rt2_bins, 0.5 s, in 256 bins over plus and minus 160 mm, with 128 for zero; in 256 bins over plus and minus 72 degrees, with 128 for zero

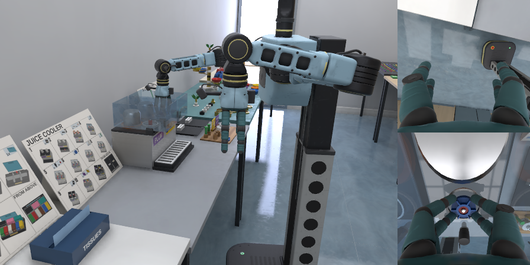R 559 -293 203, 1 0 -100, -20 -98 0, 24, tips 19 -20 130, 19 20 130, -19 22 130, -19 -22 130. L 236 528 377, 0 0 -100, 0 -100 0, 112, tips 19 66 131, 19 -66 131, -19 -66 131, -19 66 131. Base. Camera 259 1354 677, 7 -94 -33, -100 -8 2

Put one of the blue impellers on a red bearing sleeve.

0 128 128 127 129 128 128 177 128 119 129 128 141 131 128 143 131 128 112 132 128 128 128 128 128 128 0 128 128 128 128 128 128 128 128 128 128 128 128 128 128 128
